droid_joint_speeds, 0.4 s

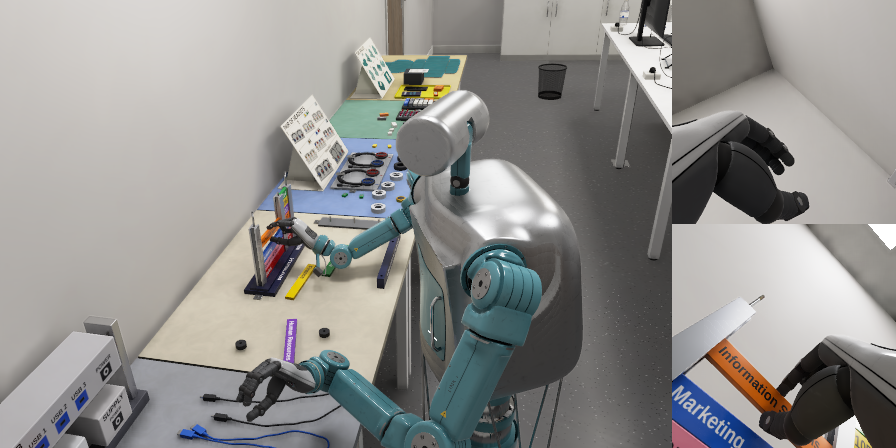R joints -10 50 -5 85 -107 -59 158, 477 -558 141, 92 -37 -15, 14 -6 99, 12, tips 17 27 124, 15 64 125, 7 45 62. L joints 35 21 -57 100 94 98 -102, 541 236 221, 70 70 -17, -13 -12 -98, 32, tips 14 -23 125, 21 -70 125, 4 -70 125. Torso joints 264. Base. Camera 444 1058 1005, -9 -88 -47, -99 13 -6

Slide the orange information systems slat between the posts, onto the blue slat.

[0.00, 0.00, -0.01, -0.01, -0.01, -0.01, 0.01, 0.88, 0.001, -0.051, 0.016, -0.008, 0.045, 0.016, 0.000, 0.000, 0.000, 0.00, 0.00, 0.00, 0.00, 0.00, 0.00, 0.00, 0.67, 0.000, 0.000, 0.000, 0.000, 0.000, 0.000, 0.000, 0.000, 0.000, 0.000, 0.000, 0.000, 0.000]
